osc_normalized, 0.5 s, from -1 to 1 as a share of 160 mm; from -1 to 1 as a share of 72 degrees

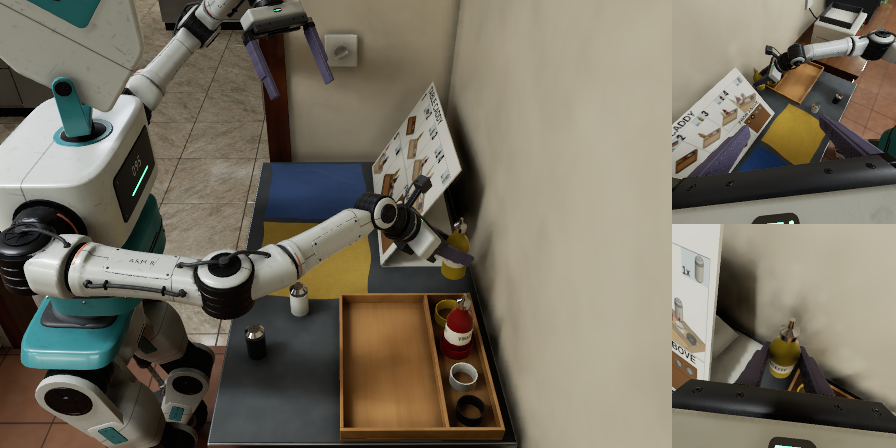R 772 -6 115, 70 32 -64, 42 -91 0, 49. L 449 204 388, 38 -52 -76, -77 -64 5, 128. Base. Camera 534 -893 885, -1 79 -62, 100 1 -1

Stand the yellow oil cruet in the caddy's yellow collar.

[-0.089, -0.503, -0.006, -0.003, 0.006, -0.310, 0.39, 0.000, 0.000, 0.000, 0.000, 0.000, 0.000, -1.00, 0.000, 0.000, 0.000]
